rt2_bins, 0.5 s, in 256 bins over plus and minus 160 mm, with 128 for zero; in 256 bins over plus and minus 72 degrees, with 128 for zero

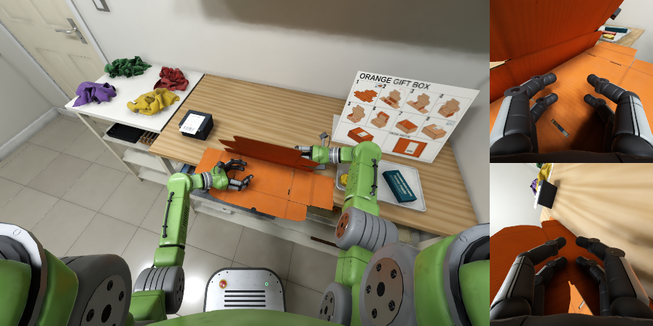R 554 -182 952, 31 83 -47, 25 -54 -80, 13, tips 18 -15 147, 18 14 147, -18 15 147, -18 -15 147. L 502 -3 909, 37 -88 -31, -92 -39 0, 46, tips 18 31 146, 18 -31 147, -18 -30 147, -18 30 146. Base. Head 0 56. Camera 100 -1 1577, 56 0 -83, 0 -100 0

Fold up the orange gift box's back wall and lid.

0 113 135 123 105 106 149 228 128 128 128 128 128 128 128 128 128 128 128 128 128 128 128 128 128 128 161 128 128 128 128 128 128 128 127 128 128 129 128 128 128 128 128 128
